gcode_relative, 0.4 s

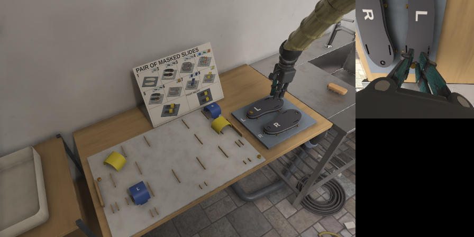R 363 -838 104, 0 1 -100, 61 -79 -1, 15. Base. Camera 392 133 853, 33 -62 -71, -91 -41 -7

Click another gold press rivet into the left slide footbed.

G91 G1 X-5.8 Y-15.7 Z-20.1 A0.0 B0.0 C0.0 S11.0
